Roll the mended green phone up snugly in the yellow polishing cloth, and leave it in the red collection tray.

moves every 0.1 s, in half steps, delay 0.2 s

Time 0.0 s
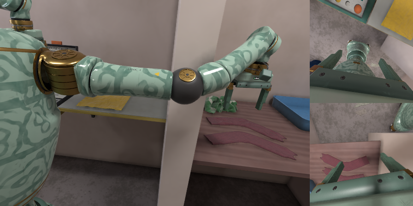C525 R581562387499600500400499493110e522533356 L379544427500600500600500507110e306485418

hold
R498504492
R495510483e498516486
R492522465e494528469
R489536445500500500489 L499498498
R483550424
R480558412500500500483
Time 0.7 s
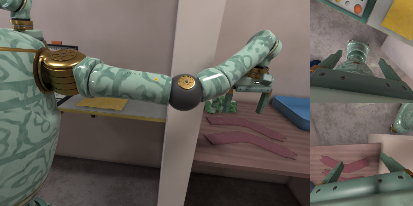C525 R580565382499600500400499493110e521536353 L379544427500600500600500507110e306485418

R479562406
R477564407500500500488e461566442
R465566416e454558436
R452566432501500502494e449546433
R436564447e435548431
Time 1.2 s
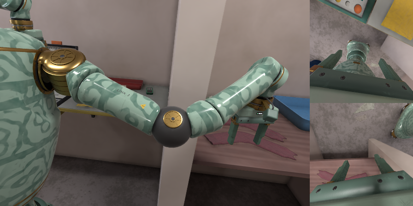C525 R574582359500600500400500492076e513550335 L379544427500600500600500507110e306485418

R420562464e432554440
R408562475e423558444
R404562481e418556452
R400564484e414552457
R403562485e412538458
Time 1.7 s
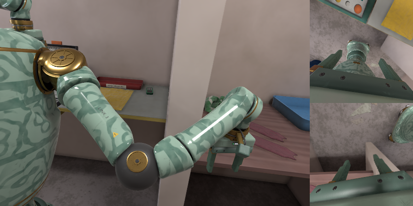C525 R555599349500600500400500492070e496564318 L379544427499600500600501507110e306485418

R409558485
R419550485
R437540488
R458526491
R478514496500500500500
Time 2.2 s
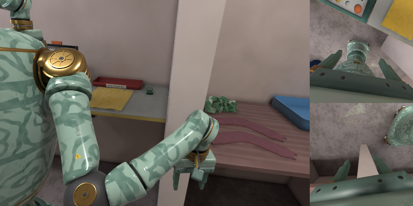C525 R531614345499600500400499492070e474576309 L379544427500600500600501507110e306485418

R491506498
hold
hold
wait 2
B501501499
B504503496
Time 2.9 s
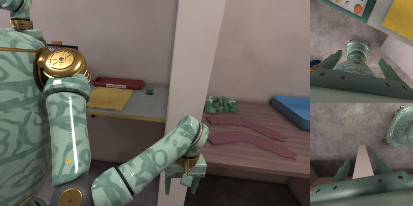C525 R527616344499600500400499492070e467579309 L379544427500600500600500507110e306485418

B509506492
B513509487
B517511483
B522514480
B526517477
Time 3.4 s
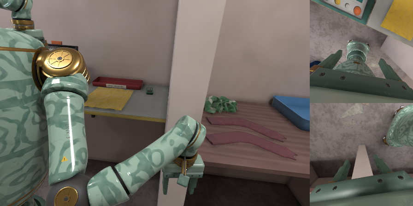C525 R525616344499600500400499494070e464579310 L378544430500600500600500505110e305485423

B529519473
B531520470
B534522468
B535523467
B537524465
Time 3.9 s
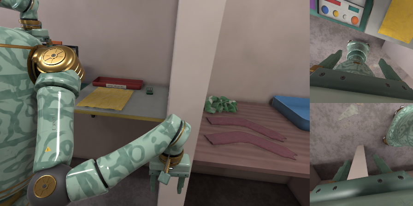C525 R515616345499600500400499503070e451579316 L376544444500600500600500496110e303485442

B538524464
B538524465
B537524465
B537524465
B535523467
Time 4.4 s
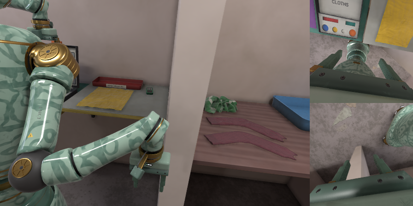C525 R501616347499600500401499516070e435579327 L376544463500600500599500484110e304485470

B533522469
B531520471
B528518474
B524516478
B520514481
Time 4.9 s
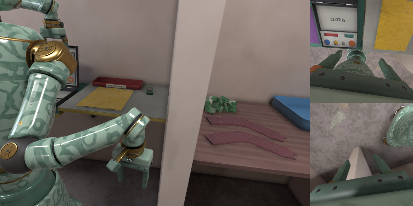C525 R489616351499600500404499527070e420579338 L378544480500600500596500472110e307485496

B516511484
B512508488
B508505493
hold
hold
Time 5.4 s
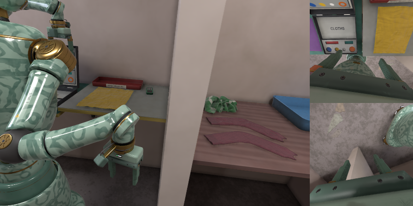C525 R482616354499600500406499533070e413579345 L380544490500600500594500466110e310485511

hold
hold
hold
R500494515 L501504502500504500500
R502490531502498499500 L501508504500508500500
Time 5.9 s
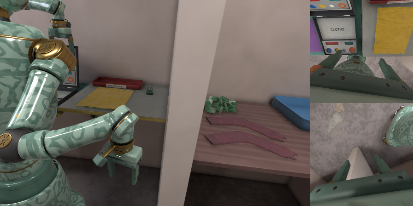C525 R482616354499600500406499534070e412579346 L380544490500600500594500466110e310485512

R503482557502496499500 L505516509500516500500
R506474583502494499500e531476483 L506522513500524500491
R506466606502492499500e549468481 L507530517500530500500
R507462618504490501500e568464482 L507534519500534500492
R506460627506490500500e586458487 L508536521500536500500
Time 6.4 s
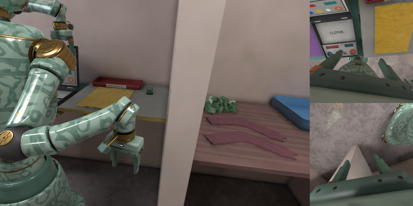C525 R482613365500600501405500532070e416575343 L381547492499600500589500455101e311489514

R506460629506490500500e601458497 L510534520500536500491
R508460628506490500500e613458511 L510534520502536499500
R508460628506492500500e621460527 L508536521502536499492
R509464630504492501500e628460544 L507536519500536500500
R509468630504490501500e626464561 L507534519499536498491
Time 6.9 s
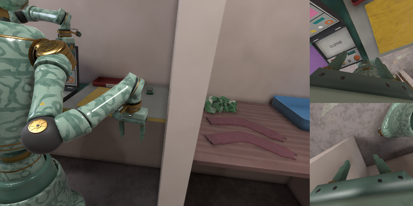C525 R485603397500600504403499523070e439565342 L383556498499600500571501429084e314500520

R511476632506490498500 L510534520499536498500
R513482633506492498500 L508536521500536500491
R515486633506492498500 L507536519500536500500
R515486633506492500500 L507534519502536499492
R513486633506492500500 L508534521502536499500
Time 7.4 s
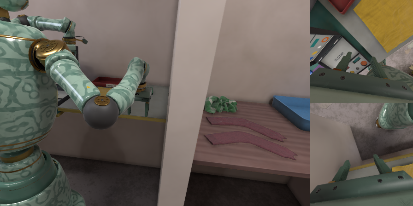C525 R487596431500600506401499516070e471554358 L386566503500600500544500410058e316513524

R514488635506492498500 L510534520500536500491
R516488635506492498500 L508536521500536500500
R516488635506492498500 L507534519500536500492e503552503
R515486637506492498500 L507530517502534499500
R514488635506492498500e502430638 L506526515501528498491
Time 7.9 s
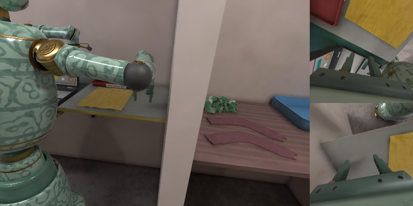C525 R491594465500600509400499509070e490534388 L388575508500600500512500401041e317524526

R516490635506492500500e491458633 L505520509499518498500
R514490635506492500500e480474632 L504512505500512500500e500514500
R514488635506492498500e467478631 Le502504499
R513490631506492498500e457490630
R516502620506492498500 L498500501500500500500
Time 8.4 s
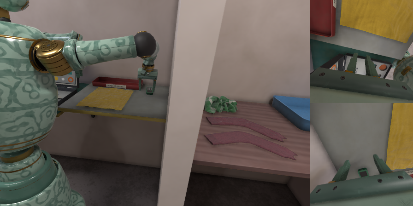C525 R495591499499599511400499502070e490517423 L390582512500600500490500400024e318533526

R515514610506494498500
R514530583504496499500 L499500498
R511536557e452528575
R508526531e465510547
R504506515e482498519
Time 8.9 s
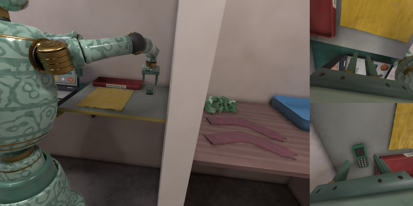C525 R499594528499599513400499496070e479521453 L390582512500600500489500401024e318533526

hold
R500498500
hold
hold
hold
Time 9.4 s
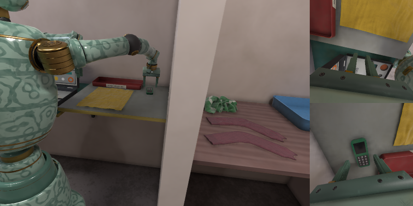C525 R500597532499599515400500496070e474523459 L390582512500600500489500401024e318533526

hold
R499496498
L499498498
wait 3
R499498498
R500490494
R505478486500496500500
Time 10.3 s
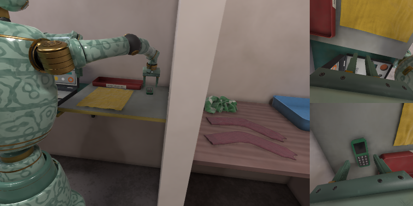C525 R500597532499599515400500496070e474522459 L390582512500600500489500401024e318533526

R506464478498494499500
R508450467496492499500
R507438457494490502500
R508428446494488502500
R505422436494486502500
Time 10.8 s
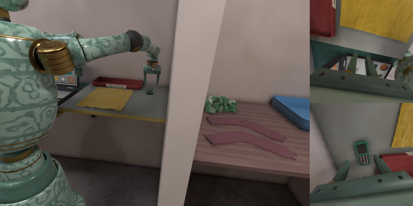C525 R501590528499599513400500492070e477517455 L390582512500600500489500401024e318533526

R502416423492482502500e519444433
R497412412491480505500e515444419
R488416404493476504500
R482420397493472504500
R475426393493468504500
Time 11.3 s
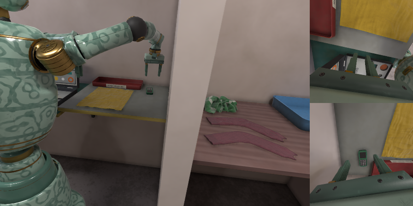C525 R502570510496600508402498479070e482504438 L390582512500600500489500401024e318533526

R468432391495464504500
R460442393496460501500
R456454398498458499500
R454464407499454496500
R454472415502450493500
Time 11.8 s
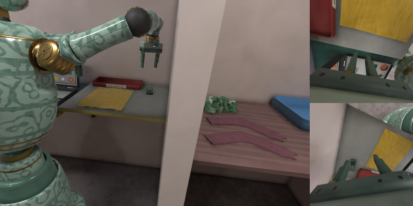C525 R495552483493600503413495451070e486499411 L390582512500600500489500401024e318533526

R455478427503450489500
R456484437506450486500
R460488451508452483500
R463492462509452479500
R465492472510454476500
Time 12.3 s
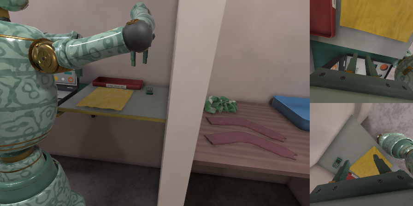C525 R483546463500600505441504419070e488510391 L390582512500600500489500401024e318533526

R469492479510458476500
R475494486511464478500
R479494491509470479500
R482494496509474481500
R487492497508480483500
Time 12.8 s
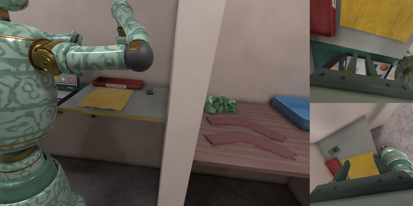C525 R475544457516597518479521405070e490523387 L390582512500600500489500401024e318533526

R489496499506486490500
R494498500503494495500
R498498501
hold
hold
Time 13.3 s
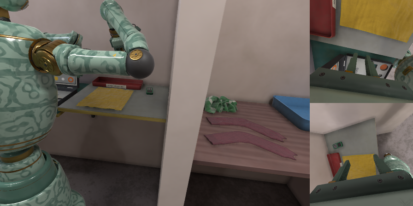C525 R472543456524593527497529404070e490528388 L390582512500600500489500401024e318533526

hold
R500500500
R503502503502504506500
R509504512504510514500
R516508522506516521500
R521512532508524529500e504530515
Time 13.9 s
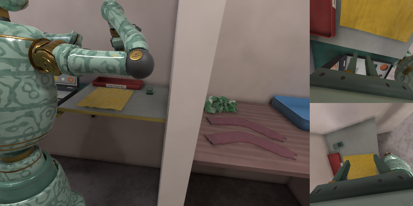C525 R473543457522594527494529405070e490528388 L390582512500600500489500401024e318533526

R526518543511530539500e505544526
R532526556510534545500e505550534
R537538567507538548500e505554540
R536548579503542551500e503554557
R533558591499544550500e501552566
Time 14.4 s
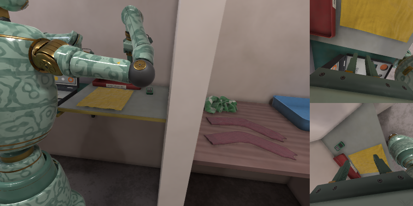C525 R479547466501595530466529411070e491537392 L390581512500600500489500401024e318533526

R530570602495546549500e498548577
R523580608489544542500e494540585
R516586612483544538500e490530592
R508588612481542528500e487518597
R505588609478540518500e483508598
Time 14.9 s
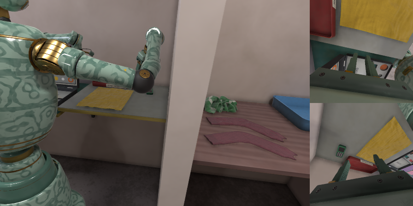C525 R487566493470590531424498434070e491549410 L390581512500600500489500401024e318533526

R505582600477538506500e478496595
R508572591477538498500e475484590
R515556577478536489500e473476584
R524542564481532482500e471472576
R531528554486530479500e474468563
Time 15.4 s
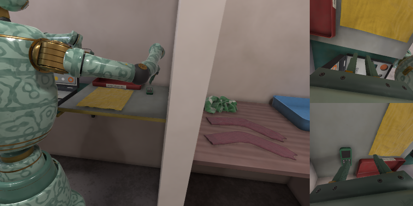C525 R489587519470593522408479467070e486550436 L390582512500600500489500401024e318533526

R537514544489526476500e473468555
R536502532494522477500e479472543
R532496525495518481500e480474532
R527492515498512484500e487480522
R517494510499508490500e493488512
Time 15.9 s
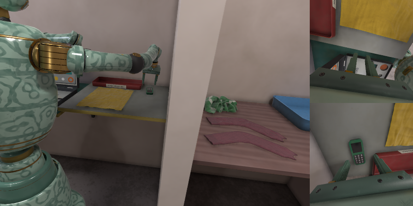C525 R497592531492598516401494491070e479542453 L390582512500600500489500401024e318533526

hold
R500498500499500498500
hold
hold
R498510499
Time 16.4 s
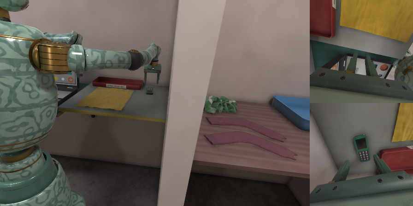C525 R501592533499599515400500496070e477539456 L390582512500600500489500401024e318533526

R497524497
R494536493
R492542494502502499500
R492542494
R496540495
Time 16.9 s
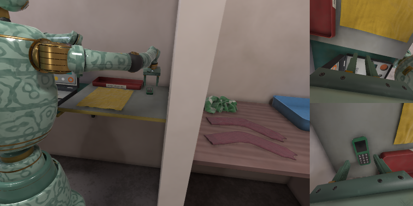C525 R500597532499599515400500496070e477541455 L390582512500600500489500401024e318533526

R497532497
R498524499
R500512500
hold
hold
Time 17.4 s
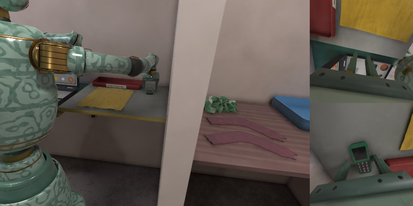C525 R499606532500599515400500496070e478546454 L390582512500600500489500401024e318533526

R499498498500500500494
hold
R499498498500500500494
hold
R500498500500500500494
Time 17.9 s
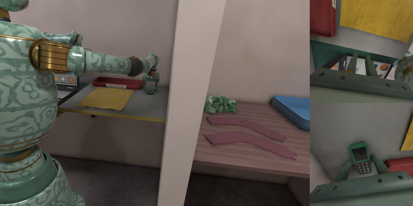C525 R499606532500599515400500496058e477546454 L390582512500600500489500401024e318533526

hold
R498498499500500500494
R498500499
R499500498500500500494
hold
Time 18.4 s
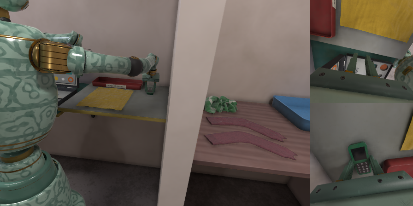C525 R499606532499599515400500496046e477546454 L390582512500600500489500401024e318533526

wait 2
R500486500
R498472499
R493450498500496500500
R486438494500490500500
R462444483500474500500
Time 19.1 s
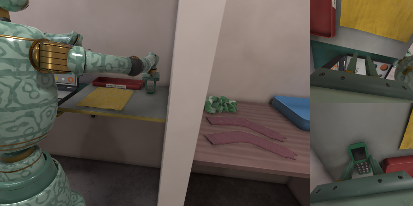C525 R499604532499599515400500496045e478545454 L390582512500600500489500401024e318533526

R436466470499458498500
R410488460500440500500
R394500452498428501500
R387508450498424501500
R387510450498424501500
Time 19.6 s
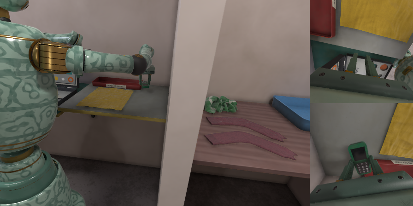C525 R487593526496599515405501468045e483543446 L390582512500600500489500401024e318533526

R386510448499424502500e506508484
R389508449499424502500
R389510449498424501500
R394514452498428501500
R415522463498442501500
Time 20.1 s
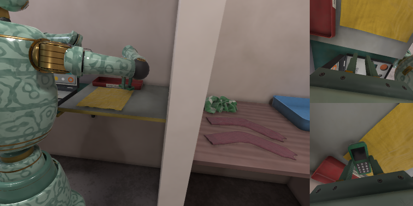C525 R458596514488599509446501416045e486545440 L390582512500600500489500401024e318533526

R440532471501458502500
R469536484501478502500
R488534493500492500500
R496524499
R498514501500500500521
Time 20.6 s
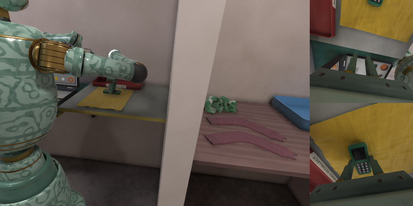C525 R440602505486599502488500401045e484551441 L390582512500600500489500401024e318533526

R500506500
hold
hold
hold
hold
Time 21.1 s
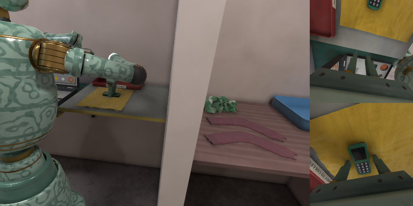C525 R439606505486599502489500401066e483553441 L390582512500600500489500401024e318533526

R502490499 L507504504
R504480501 L518510512
R520470511499500498500 L538520525
R538466525498500494490 L554528537
R560474546499500490500 L569538548
R576482560499500488476 L579542553
R584488566498500486500 L581542555
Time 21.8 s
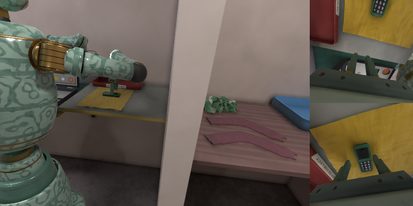C525 R443601508487599501489500401064e483550443 L397586517500600500489500401024e324536524

R582490565500500485483 L576538552
R564492551501500487500 L556530539
R542494534501500489500 L538520525
R521496517 L518508514
hold
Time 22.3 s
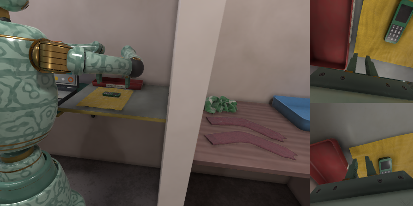C525 R463598523498600500489500401023e479547452 L415596529499600499489499401024e344543514

hold
R498500499500500500500
hold
L499500498
R500508500 L493508498
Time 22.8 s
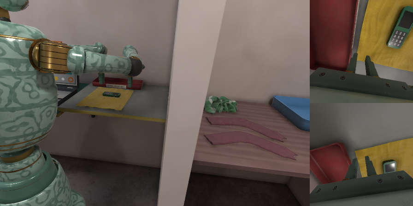C525 R466598526500600500489500401023e478546454 L418597531500600500489500401024e347543512

R500518500 L487518497
R499528502 L483528498
R501532502500498500500 L483534498
R500532500 L487534499
R500526500 L494528500
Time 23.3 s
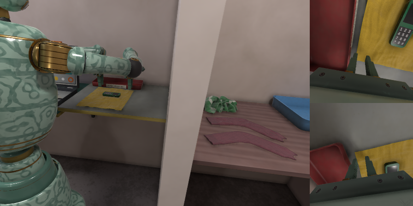C525 R466602526500600500489500401023e477548454 L415602530500600500489500401024e344546514

R498520501 L499520498502500499500
R498514499 L499514498
R499506498
hold
hold
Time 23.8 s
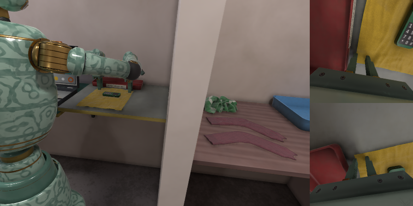C525 R466607526500600500490500401023e476551454 L414607530500600501489501401024e343550514

R499508496500500500492 L499508496500500500492
R500508494500500500490 L498510494500500500490
R500508492 L498510492500500500493
R500508492498500501493 L498510492500500500493
R499508488498500501493 L497510490500500500495
R500508485500500500495 L499510488
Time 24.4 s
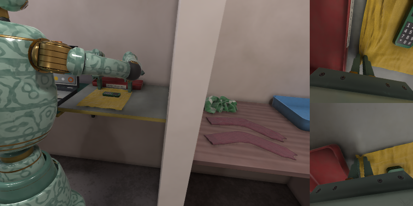C525 R465607525500600500490500401004e476551454 L414607529501600500489500401004e342550514

R501508487
L498510494
hold
hold
R500496494502500501500 L498496492502500501500
R499480488508500500500 L497480488508500500500
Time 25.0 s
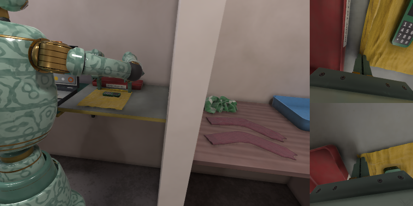C525 R465607523500600501490501401001e478552452 L414607528501600501489501401002e341550514

R499458480514502498500 L497458480516500498500
R496442470520500497500 L496444470520500497500
R495444460524500498500 L495446460522500498500
R495454452524500498500 L494456454525500499500
R495468445524500498500 L494468446527500499500
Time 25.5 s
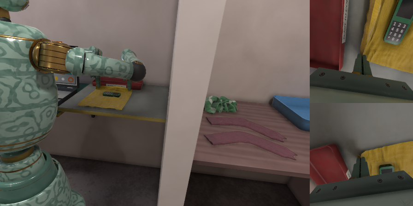C525 R465600520502599510489510401001e483549444 L413600524502599511489511401002e339546517

R494480439527500499500 L492482440526500497500
R493498438529500498500 L493500436526500497500
R494514439530500496500 L492514440527500499500
R495530450530500496500 L493530450529500498500
R495540460531500498500 L494540462529500498500
